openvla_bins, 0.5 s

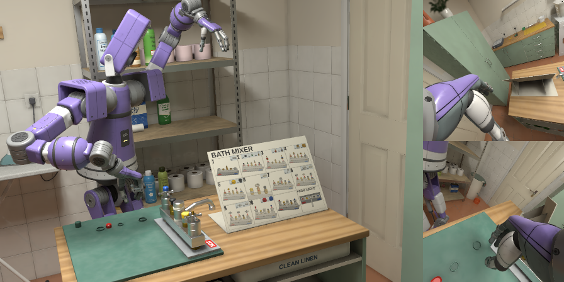R -292 208 1663, 7 97 24, 75 -21 63, 29, tips 14 25 124, 24 69 125, 7 69 125, -10 40 66. L 4 -400 1974, 6 97 24, -84 -8 54, 96, tips 15 12 123, 21 -106 124, 4 -106 125, -13 -107 122. Base. Camera 704, -7 -97 -24

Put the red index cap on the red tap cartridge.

75 166 135 120 10 99 77 128 128 128 128 128 128 128 128 128 128 128 128 128 128 128 128 128 128 255 128 128 128 128 128 128 128 128 128 128 128 128 128 128 128
